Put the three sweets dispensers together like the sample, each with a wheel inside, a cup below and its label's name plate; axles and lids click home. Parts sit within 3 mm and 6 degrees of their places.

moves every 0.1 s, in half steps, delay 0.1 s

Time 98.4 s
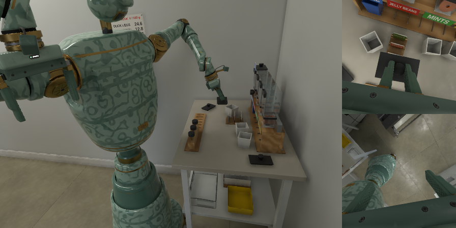C526 R424545351499600501439500421110e363524333 L561612506541591492480501402022e511522564

L563404444498504499500
L563404444497504501500
L563406444
L566406443500502500500
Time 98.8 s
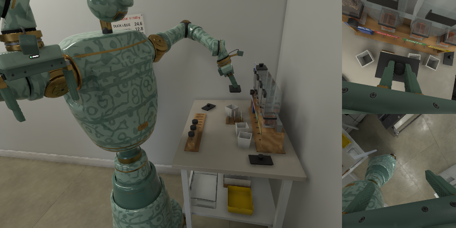C526 R424545351499600501439500421110e363524333 L575591494541591491477500403022e518528561

L567410444
L572414444500502500500
L576422443498502499500e579574412
L586446447
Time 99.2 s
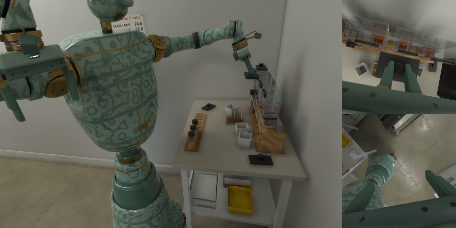C526 R424545351499600501439500421110e363524333 L591572482540591489475499403022e534545547

L584478456501500498500
L559520473
L528544490
L509534499
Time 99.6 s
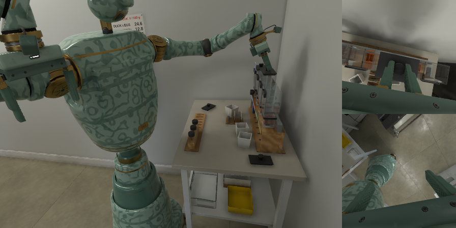C526 R424545351499600501439500421110e363524333 L604574475540591490475500403022e541551534

L502512501
L500502500
hold
hold
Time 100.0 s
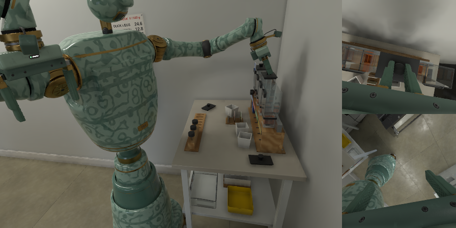C526 R424545351499600501439500421110e363524333 L604576475540591490475500403022e541551535

hold
hold
L497500501
hold
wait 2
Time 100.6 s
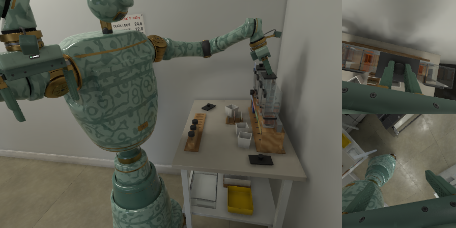C526 R424545351499600501439500421110e363524333 L604576476540591490475500403022e541551535

L500502500
L498506499
L498510499501500498500
L498510499
L497508497
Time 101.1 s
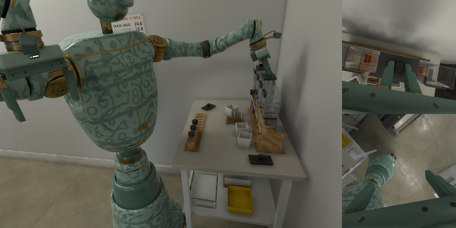C526 R424545351499600501439500421110e363524333 L604578475541591490475501403022e540552535

L498510499
L498512499
L500510500
L500510500
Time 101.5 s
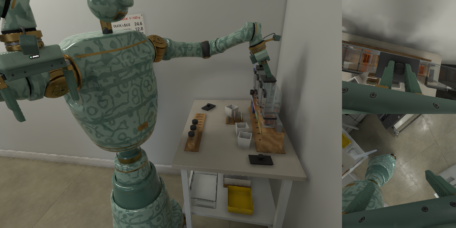C526 R424545351499600501439500421110e363524333 L603580475541591490475501403022e540553536

L499510502
L499510502
L500512500502500501500
L500516500
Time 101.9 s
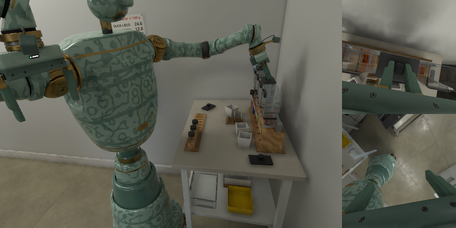C526 R423545351499600501439500421110e363524333 L603581475542590490475501403022e540553536

L500522500
L500526500
L500530500
L502534501
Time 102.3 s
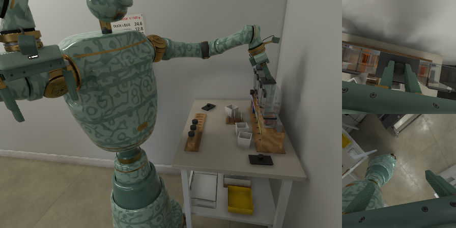C526 R423545351499600501439500421110e363524333 L603582475543590490475501403022e539553536

L504502502499500502500
L502502501500500504500
L504502500501500503500
hold
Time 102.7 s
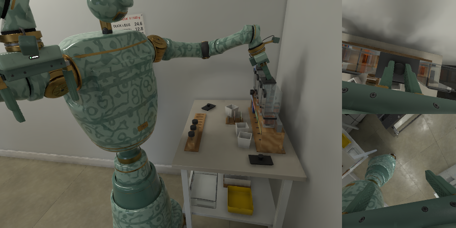C526 R424545351499600501439500421110e363524333 L604582475542590490475501403022e540553536

L497502501
hold
hold
L499500502501500503500
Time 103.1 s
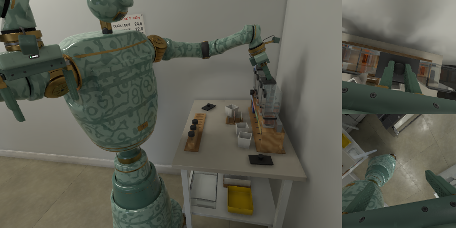C526 R424545351499600501439500421110e363524333 L604582475542590490475501403022e540553536

hold
hold
hold
L500500500500500500520
hold
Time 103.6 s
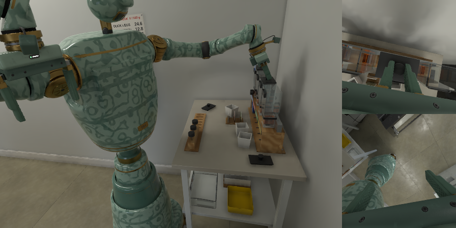C526 R424545351499600501439500421110e363524333 L604582475541591490475501403022e540553536

hold
hold
L493488501
L486470503
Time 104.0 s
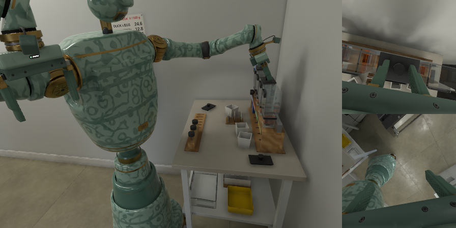C526 R424545351499600501439500421110e363524333 L604582475541591490475501403042e540553536

L468454508
L444444513
L427466508500496500500
L419508491501488503500
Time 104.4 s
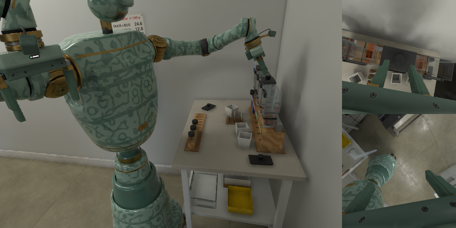C526 R424545351499600501439500421110e363524333 L595572477542590490476501403042e537547541

L428546465500482504500
L452570440500480504500
L470578428500478504500
L478580423501474503500
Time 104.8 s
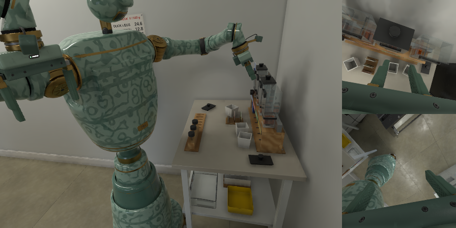C526 R424545351499600501439500421110e363524333 L582583468541591496489501401042e540553535

L484576426499472502500
L484576426499472502500
L484576426500472500500
L487576425501472498500
